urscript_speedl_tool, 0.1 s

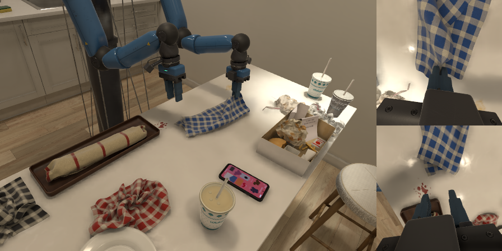R -7 496 787, 17 97 -15, 69 -22 -69, 36. L 266 557 943, 11 99 -12, -63 16 76, 3. Base. Camera 1560, 6 63 78, 100 -9 0

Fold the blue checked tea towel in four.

speedl(in_tool([0.000, 0.000, 0.000, 0.00, 0.00, 0.00]), a=5) # right
rq_move(158) # right
speedl(in_tool([-0.011, 0.086, 0.058, -0.16, 0.00, -0.03]), a=5) # left
rq_move(245) # left
set_base([0.000, 0.000, 0.00])
